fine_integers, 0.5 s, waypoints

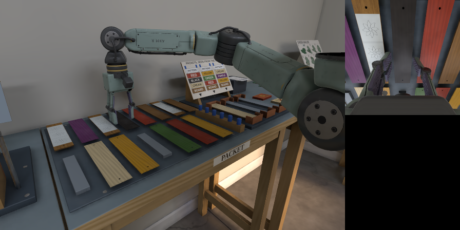R 756 211 21, 0 0 -100, 1 -100 0, 52. Base. Camera 151 440 260, 75 -55 -36, -59 -80 -1
75634,21076,2120,31406,165,35,5240,0,0,0

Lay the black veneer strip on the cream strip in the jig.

75701,21062,1545,31422,175,48,3818,-8,19,0
